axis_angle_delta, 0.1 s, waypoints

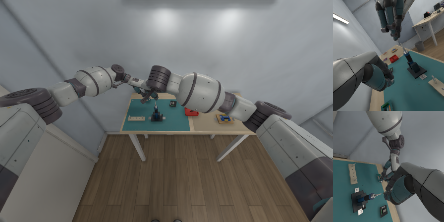R 703 73 995, 28 -21 -94, 76 65 8, 0, tips 21 44 153, 24 69 155, 9 54 88. L 825 145 890, -4 -34 -94, 8 94 -34, 0, tips 20 -51 152, 34 -66 155, 8 -63 153. Base. Head 0 49. Camera 193 0 1443, 66 0 -75, 0 -100 0

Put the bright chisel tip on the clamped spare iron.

right position: 0.0 0.0 -0.3; rotation: -0.65 0.06 -0.76 0.1; gripper: 0.0; thumb: 0.0 0.1 0.0; index: 0.0 -0.2 -0.1; middle: 0.0 0.0 0.0
left position: 0.0 0.0 0.0; rotation: 0.42 0.23 0.88 0.8; thumb: 0.2 -0.5 -0.1; index: -0.2 0.6 -0.2; middle: 0.0 0.1 0.0
base: 0.0 0.0 0.0
head: -0.7 -0.1
